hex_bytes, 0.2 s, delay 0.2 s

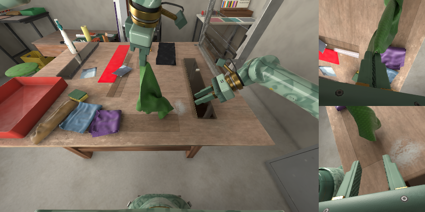R 164 333 321, -72 69 6, 22 14 97, 37. L -55 181 346, -18 95 24, -14 22 -97, 2. Base. Head 0 50. Camera 498, 0 77 64, 100 0 0

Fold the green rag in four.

8798337C88048D372CA3F7BE7AC6E18257E2801FFF800800800800800
